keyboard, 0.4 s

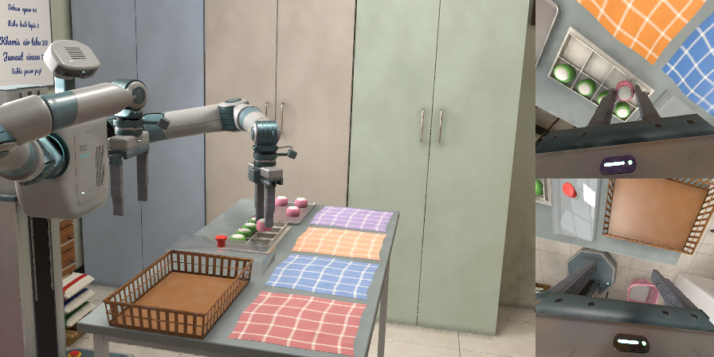R -322 368 1408, 0 100 0, -20 0 -98, 128. L -2 495 1713, 0 100 0, 50 0 -87, 45. Base. Camera 569, 0 21 98, 100 -2 0

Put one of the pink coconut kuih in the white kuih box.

L> a9 f9 s23 x1
